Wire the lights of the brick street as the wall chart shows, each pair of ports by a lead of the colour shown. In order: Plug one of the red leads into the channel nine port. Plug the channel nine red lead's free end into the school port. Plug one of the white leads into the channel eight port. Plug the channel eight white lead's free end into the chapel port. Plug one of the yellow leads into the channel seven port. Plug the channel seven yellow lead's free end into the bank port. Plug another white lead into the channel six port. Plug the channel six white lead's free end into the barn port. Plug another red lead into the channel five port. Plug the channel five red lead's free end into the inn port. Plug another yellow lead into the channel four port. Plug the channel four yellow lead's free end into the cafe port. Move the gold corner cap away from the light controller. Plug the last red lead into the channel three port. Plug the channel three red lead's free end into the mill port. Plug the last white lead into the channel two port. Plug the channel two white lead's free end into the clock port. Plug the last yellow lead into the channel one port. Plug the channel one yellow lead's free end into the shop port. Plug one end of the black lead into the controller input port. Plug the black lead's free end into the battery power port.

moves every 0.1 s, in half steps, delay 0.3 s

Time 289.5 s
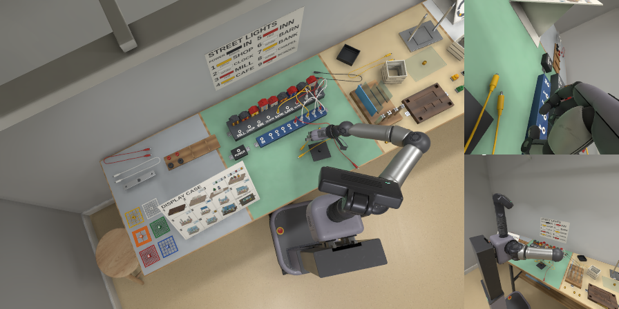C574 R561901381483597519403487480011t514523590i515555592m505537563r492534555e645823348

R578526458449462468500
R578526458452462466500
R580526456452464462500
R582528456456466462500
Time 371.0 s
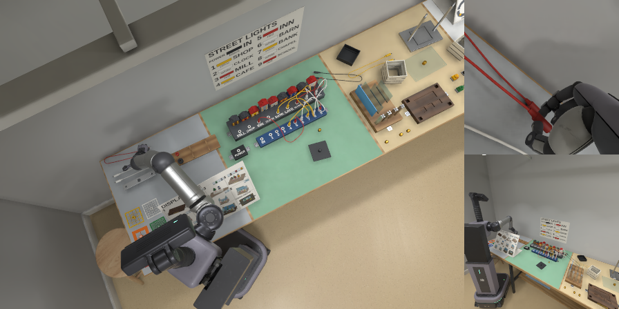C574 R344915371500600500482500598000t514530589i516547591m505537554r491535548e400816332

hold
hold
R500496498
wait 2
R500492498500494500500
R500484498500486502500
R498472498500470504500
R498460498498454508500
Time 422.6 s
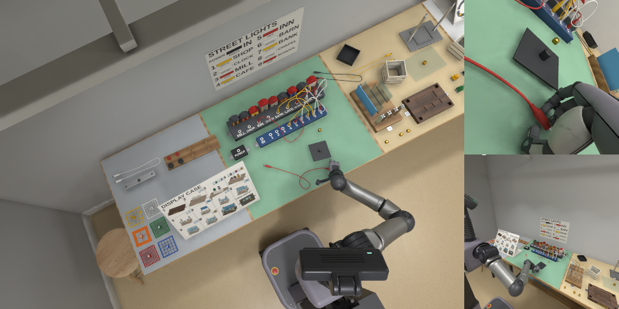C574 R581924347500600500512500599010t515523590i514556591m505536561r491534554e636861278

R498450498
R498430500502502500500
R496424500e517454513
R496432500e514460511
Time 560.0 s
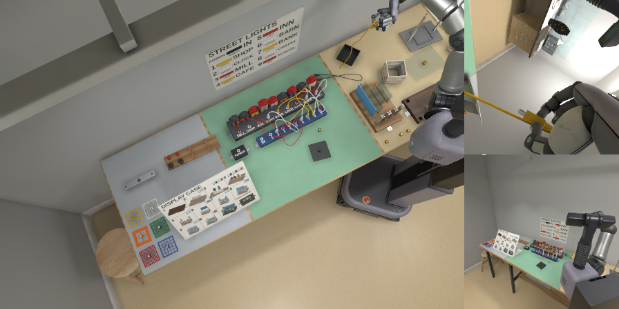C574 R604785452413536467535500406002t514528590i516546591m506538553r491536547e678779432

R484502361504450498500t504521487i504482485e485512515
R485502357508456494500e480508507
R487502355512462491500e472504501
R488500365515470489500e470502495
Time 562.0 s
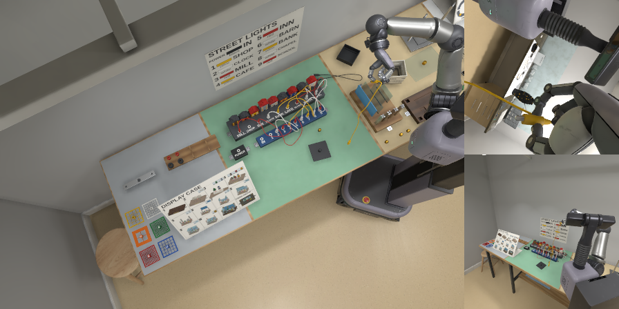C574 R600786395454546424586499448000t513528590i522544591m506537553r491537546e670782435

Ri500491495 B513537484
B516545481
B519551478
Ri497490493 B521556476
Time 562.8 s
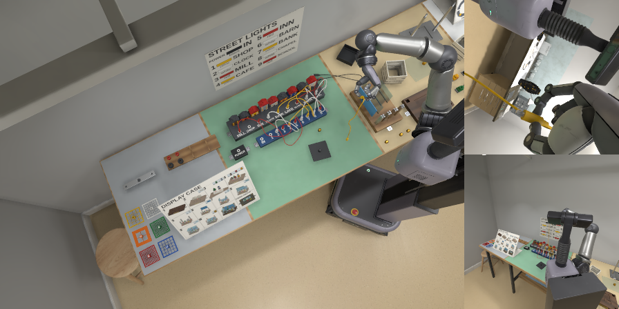C574 R584786378448547429581500441001t515528591i521545592m506537553r491537546e656782412

B523562473
B522559475
B520555477
B518549479
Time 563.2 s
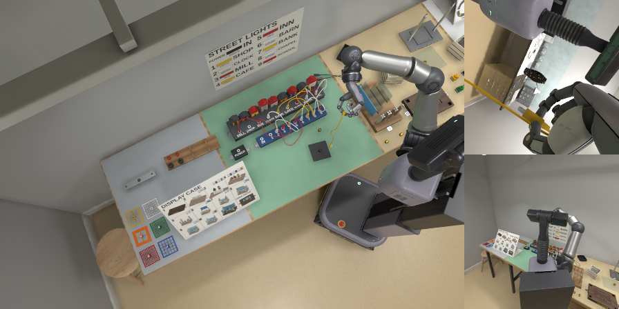C574 R567786364442547433576500435001t516528591i517546592m506537553r491537546e643782392

B516543481
B513535485
B509527489
B506518493
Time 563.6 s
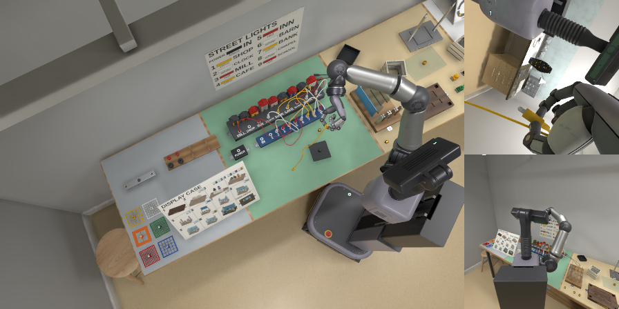C574 R552786352438547437571500429001t516528591i517546592m506537553r491537546e629782375

B503509496
hold
hold
hold
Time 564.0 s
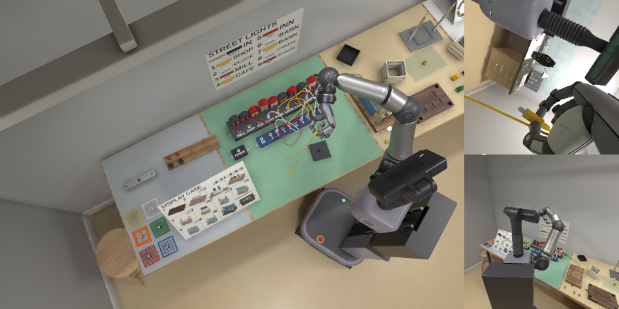C574 R543786347436547440568500427001t516528591i517546592m506537553r491537546e621782367

hold
hold
hold
hold
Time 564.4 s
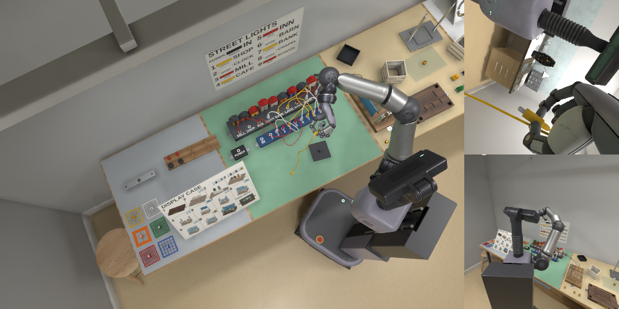C574 R544786348435547440568500427001t516528591i517546592m506537553r491537546e621782367

hold
hold
hold
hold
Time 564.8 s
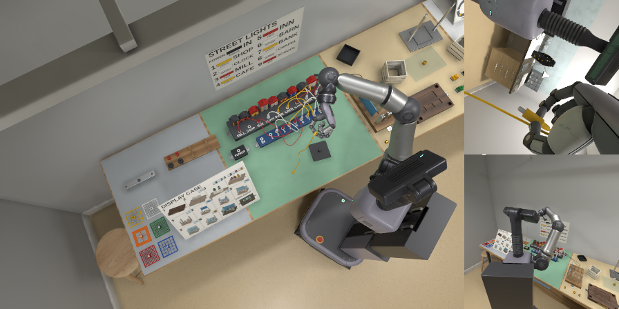C574 R544786347435547440568500427001t516528591i517546592m506537553r491537546e621782367

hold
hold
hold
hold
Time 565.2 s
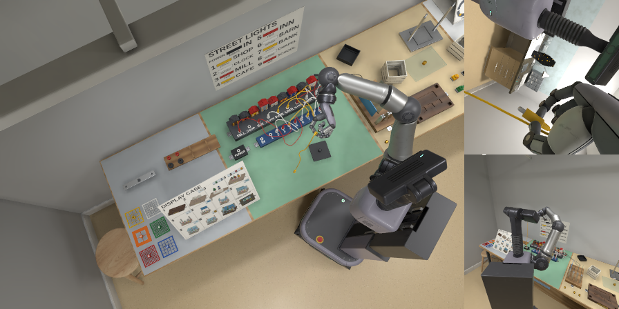C574 R544786347435547440568500427001t516528591i517546592m506537553r491537546e621782367

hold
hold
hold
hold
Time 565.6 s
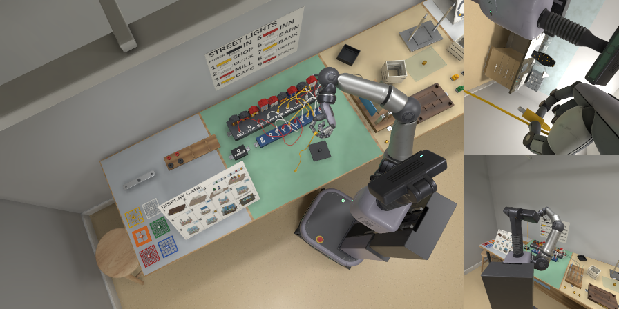C574 R544786347435547440568500427001t516528591i517546592m506537553r491537546e621782367

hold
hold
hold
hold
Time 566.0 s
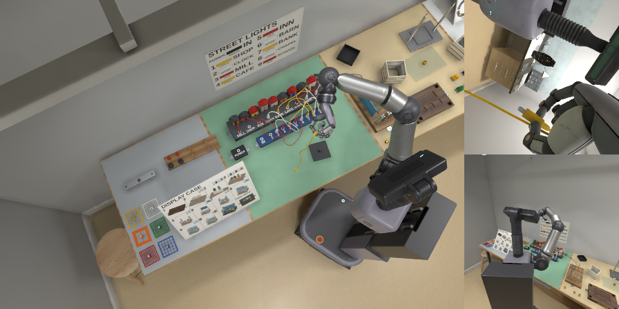C574 R544786347435547440568500427001t516528591i517546592m506537553r491537546e621782367

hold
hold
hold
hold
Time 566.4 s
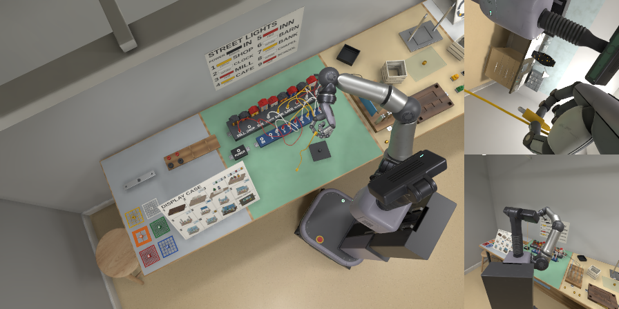C574 R544786347435547440568500427001t516528591i517546592m506537553r491537546e621782367

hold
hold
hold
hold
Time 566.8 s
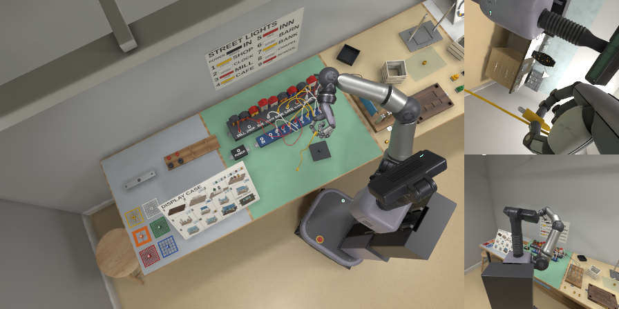C574 R544786347435547440568500427001t516528591i517546592m506537553r491537546e621782367

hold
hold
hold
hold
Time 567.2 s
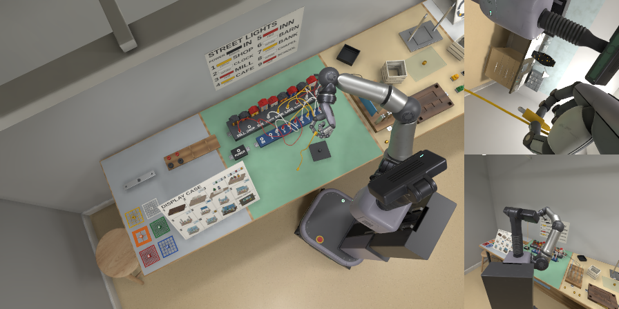C574 R544786347435547440568500427001t516528591i517546592m506537553r491537546e621782367

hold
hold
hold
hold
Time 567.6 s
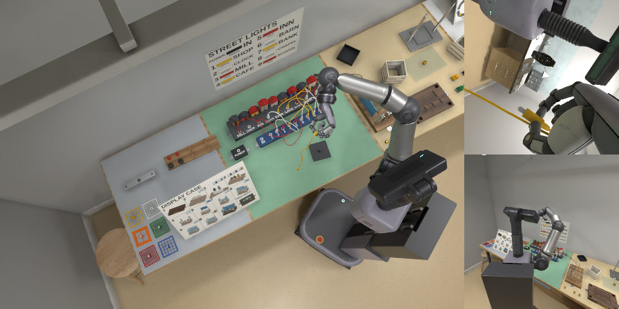C574 R544786347435547440568500427001t516528591i517546592m506537553r491537546e621782367

R500512496502500496500e504504508
R502526496506500492500e507510516
R504556500513502487500e513516525
R508582502519504479500e517520531
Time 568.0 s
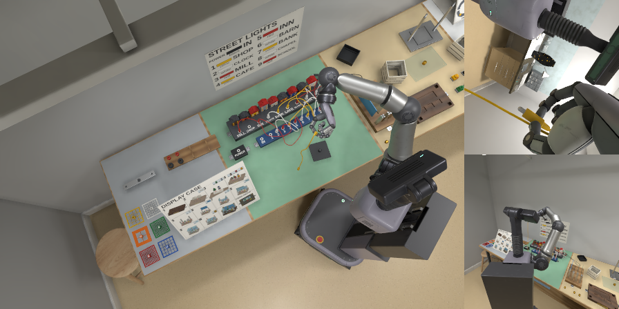C574 R544786347435547440568500427001t516528591i517546592m506537553r491537546e621782367

R509604512523510473500e522528539
R509618520527516471500t502511494r500499501e524536545
R509620532527526471500t502514493i501488491e530544549
R506618542523534471500t503516491i502486489e532550552
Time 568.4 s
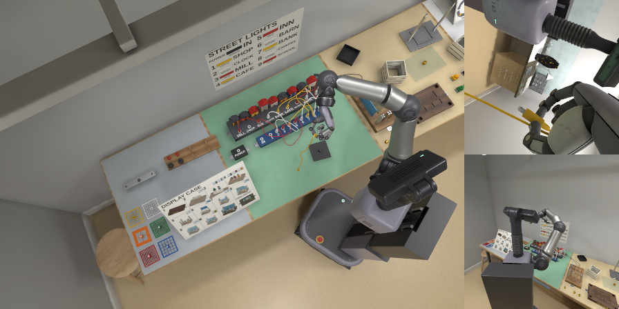C574 R544794348438554443567500426001t516528591i517546592m506537553r491537546e623784370

R504612548519542473500t503518490i503484488e534546544
R500610548515550475500t503519488i504483487
R496606544511556478500t502521487i505482486
R492602542507560480500
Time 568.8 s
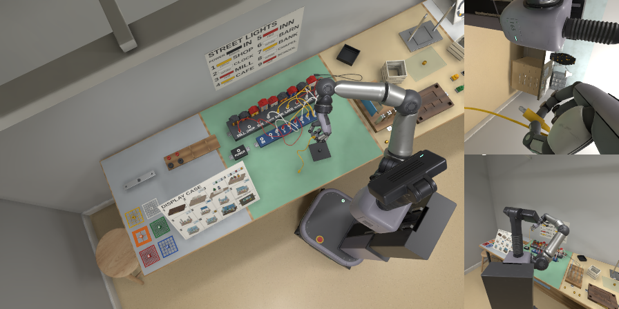C574 R546814353442571460557500418001t517528590i516546591m506537553r491536547e627791378

R490598542503562484500
R486598541499564486500
R482596543494566490500
R478594545494568494500
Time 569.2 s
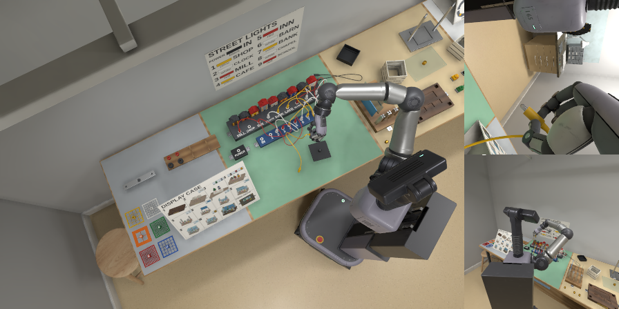C574 R545833362444581483530501405000t518529590i516546591m506537553r491536547e633795382

R470592545492568500500
R460590544492568504500
R448586544492568506500t501520488i505481485
R436584543494568510500
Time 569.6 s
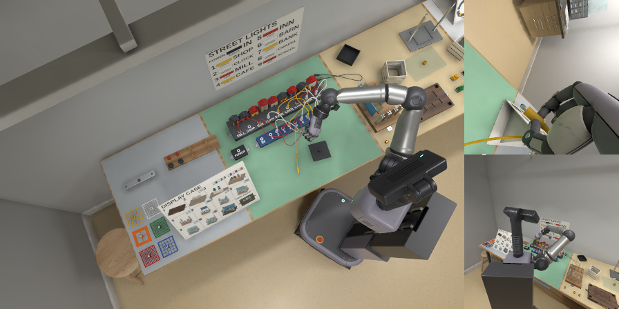C574 R542849370447585501493497400000t518529590i516546592m506537553r491536547e636798383

R428582543495566512500
R424580543499566516500
R424578545501566518500
R424578547505566520500
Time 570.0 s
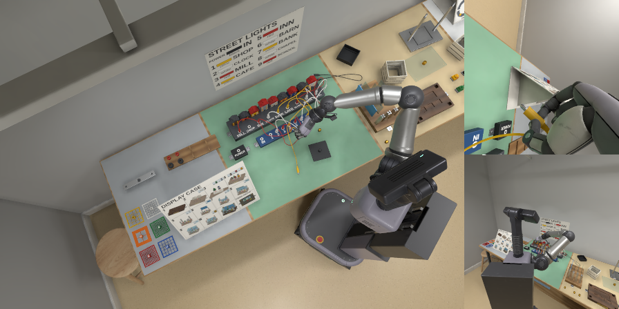C574 R535864378448584518456492410000t518529590i516546591m506537553r491536547e633800386

R428578545509564520500
R434578543513562521500e421572524
R444578535517558519500t500520488i505481484
R455576528521556517500
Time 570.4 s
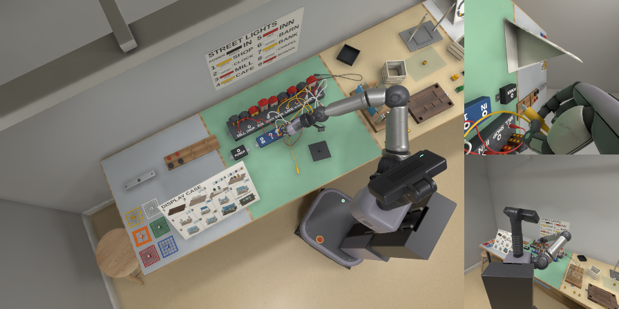C574 R522877386451579536427486433000t518529590i516546591m506537553r491536547e623806390

R467574518523552515500
R473572511525548513500
R480566507524542509500
R482558505522538507500
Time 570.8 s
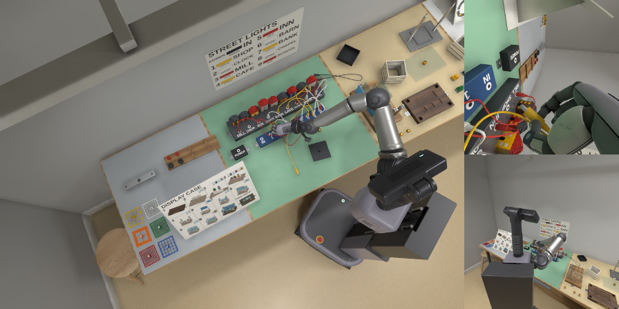C574 R513889393458572555412482456000t517529590i516546591m506537553r491536547e609817392

R488544501518528505500e443548479
R492530498512520503500t501518489i504482486
R496516498t500514492i503485489r500501499
R498506498504506500500t499509496i502489493m500501499
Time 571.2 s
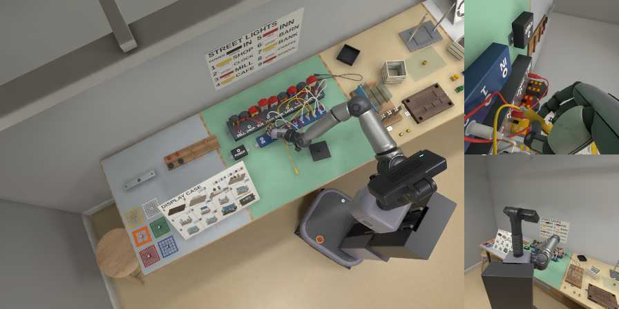C574 R509901397473560575404480481000t516529590i516546591m506537553r491536547e594826389

Rt500508496i502490493
hold
Rt501510495
hold
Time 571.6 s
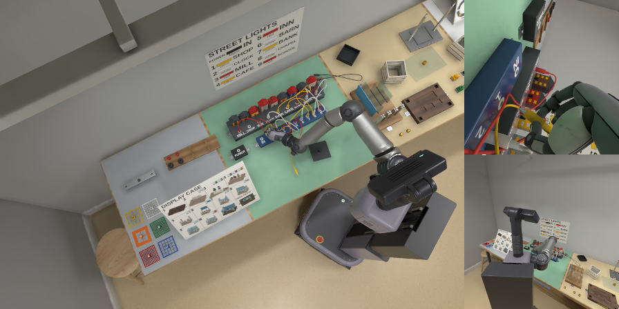C574 R508905397479556580403480488001t515528590i516546592m506538552r491537546e589831387

R500502496502500500500
R500510494506500502500
R498518494508502502500
R498524494508502502500
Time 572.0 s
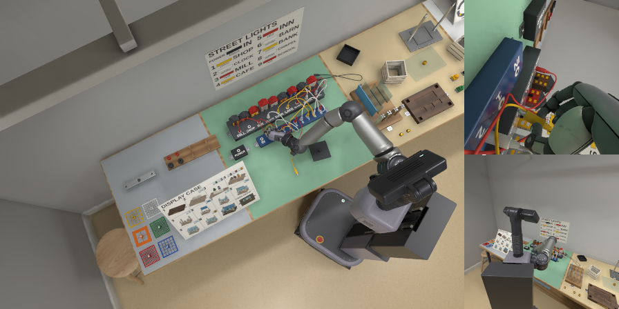C574 R508905397479555581403480489002t514528590i516546591m506538552r491537546e589831387

R498524494508500502500
R500522496
R500516496
R500510498
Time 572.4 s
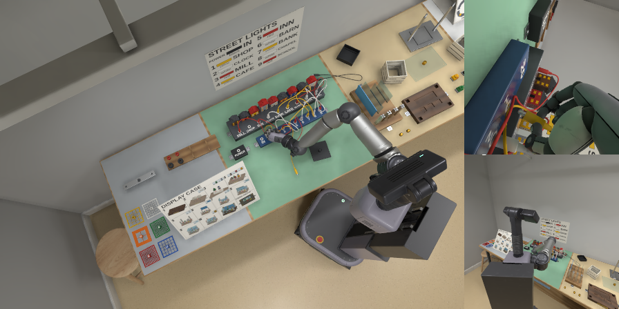C574 R508908397479552583403479489002t514528590i516546591m506538552r491537546e587834386

R500506498
Rt502511495m500499501r500499501
Rt503513494i503488492
Rt503515492i503486490
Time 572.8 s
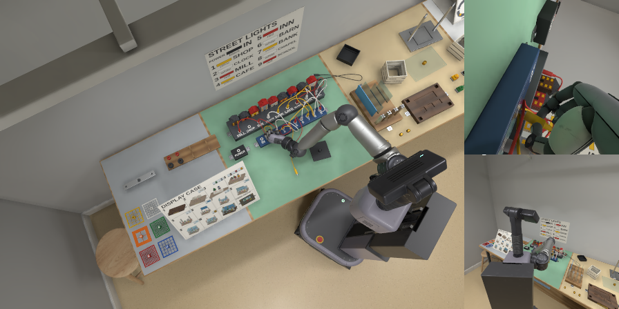C574 R508911397479550584403479488002t513528590i516546591m506538552r491537546e586836385

Rt504517491i504484489
Rt504519489i504483487
Rt505521487i505481485
R500504500498502500500
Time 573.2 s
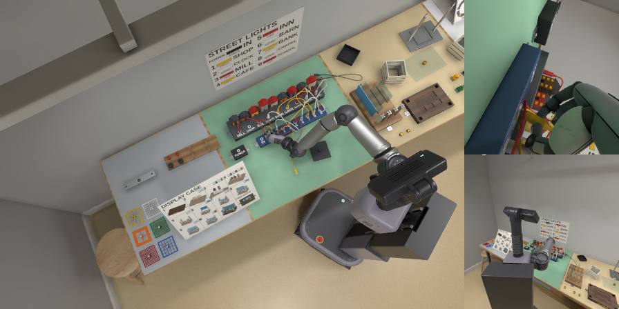C574 R508911397479550584403479488001t513528590i516546591m506537553r491536547e585837385

R500506498
R500508496
R498508492
R499510488
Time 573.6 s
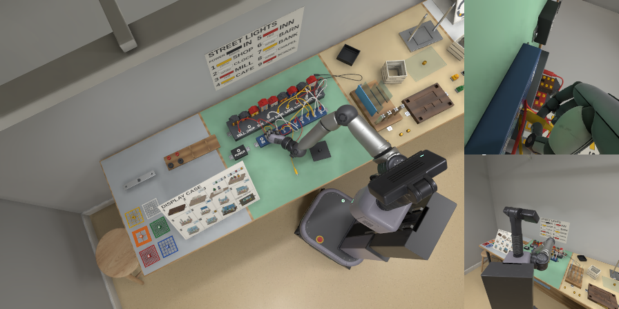C574 R508911397479550584403479489001t514528590i516546591m506537553r491536547e585837385

R499512486
R499516486500500500500
R498520490498500502500
R500520492
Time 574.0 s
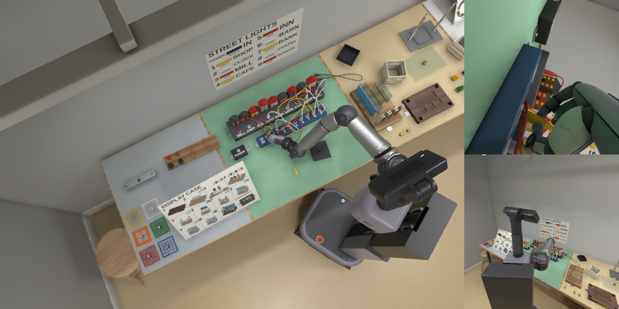C574 R508911396480550584403478489000t513529590i516546591m506537553r491536547e585837385

R500522494498500502500
R502522496
R500518496500500502500
R502518496
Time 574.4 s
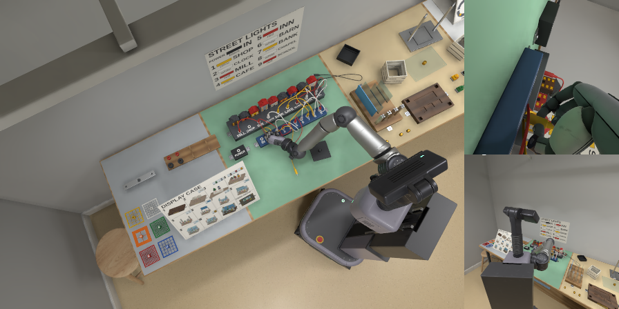C574 R508913396479550584403477490000t511529590i516546591m506537553r491536547e584838384

R502520496
R502520496498498500500
hold
hold
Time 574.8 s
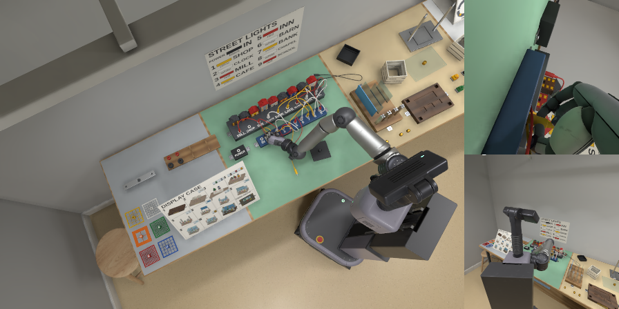C574 R508913396478549584404475490000t511529590i516546591m506537553r491536547e584840384

hold
R502508498500500498500
R500500500500500500500
R500496500
R500494500
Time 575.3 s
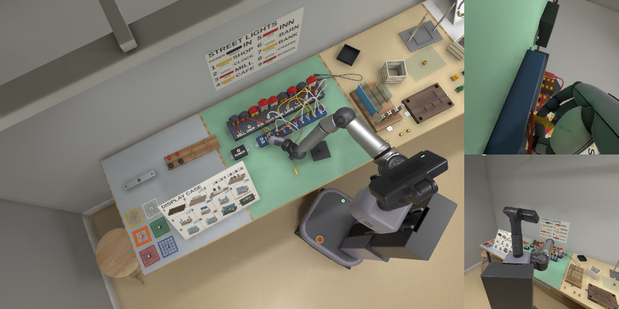C574 R508914395477549584404474490000t510529590i516546592m506537553r491536547e584840384

R500492498
R500492498e506498504
Rt505520486i504482485e506500504
hold
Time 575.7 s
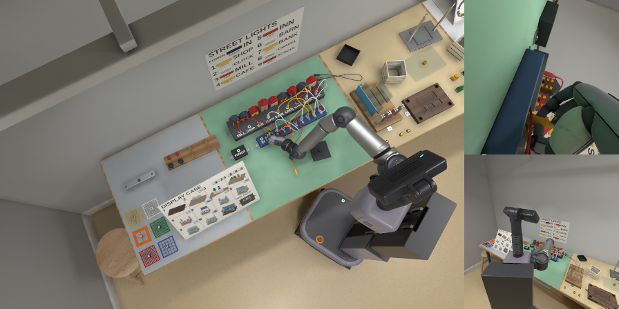C574 R508913396478549584404474490000t511529590i516546591m506537553r491536547e584839384

hold
hold
R500496496t503511494i502490494
R500498496t501500500i500499500
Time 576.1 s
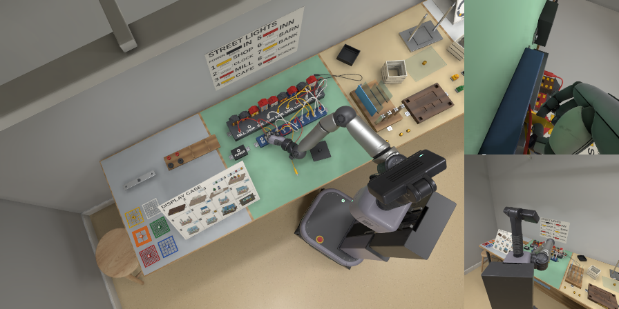C574 R508913396478549584404474490000t512529590i516546591m506537553r491536547e585839384

Rt500499500i500501500
Rt500498500i500503500
R502494496t500497499i500504499
R502486492498500500500t500494500i499509499m500499502r500499502
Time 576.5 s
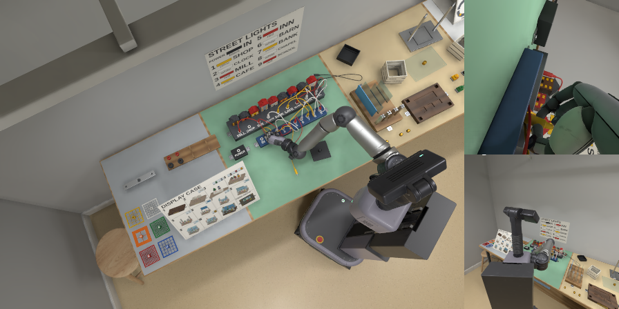C574 R507913396477549584404474489002t512527591i516546592m506537553r491536547e585840384

R503476482494498500500t501495500i499508500m500500505r500499504
R503464470490498498500t502499500i499505500m500500506r500499504
R504448454484496497500m500500505r500499505
R505434438478494497500m499500505r500499504
